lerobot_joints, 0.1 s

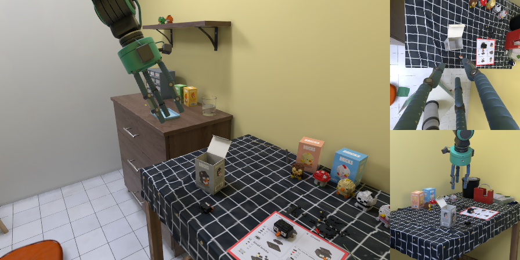R joints -53 9 22 118 -53 26 -174, 472 419 261, 43 -1 -90, 90 8 42, 53. Torso joints 145. Camera 658 -194 464, -17 91 -37, 98 18 -1
{"j1.pos": -53.2, "j2.pos": 9.0, "j3.pos": 21.7, "j4.pos": 117.8, "j5.pos": -53.1, "j6.pos": 25.8, "j7.pos": -174.0, "grip.pos": 42, "t1.pos": 144.9}

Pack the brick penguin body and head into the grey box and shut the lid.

{"j1.pos": -50.0, "j2.pos": 15.4, "j3.pos": 11.7, "j4.pos": 125.4, "j5.pos": -60.0, "j6.pos": 20.0, "j7.pos": -173.8, "grip.pos": 42, "t1.pos": 144.8}
